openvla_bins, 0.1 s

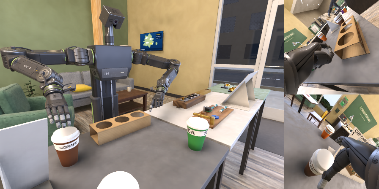R -274 106 511, 14 99 8, 57 -2 -82, 81, tips 12 -31 89, 18 110 90, 3 111 91, -10 111 88, -25 103 72. L 76 95 858, -11 99 -1, 35 5 94, 0, tips 27 -66 79, 24 -92 102, 5 -34 54, -8 -32 49, -18 -32 46. Base. Camera 387, 0 -97 -26

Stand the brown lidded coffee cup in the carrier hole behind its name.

128 131 129 127 128 128 253 128 128 128 128 128 128 128 128 128 128 128 128 128 128 128 128 128 128 128 128 128 0 128 128 128 128 128 128 128 128 128 128 128 128 128 128 128 128 128 128
